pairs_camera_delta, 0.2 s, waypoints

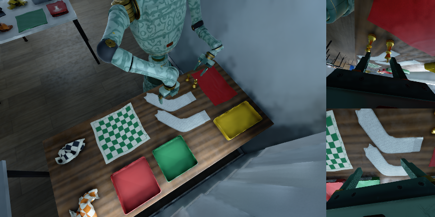R 34 -72 900, 0 42 91, 78 -57 26, 110. L 268 -280 1117, -49 71 50, 70 67 -27, 56. Base. Camera 1005, 0 -42 -91

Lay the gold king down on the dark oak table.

R: position x=+0 y=+0 z=+0 | L: position x=-8 y=-9 z=+13 rotation rx=-2.8 ry=+1.1 rz=+7.2 | base forward=+0 left=+0 turn_left=+0.0
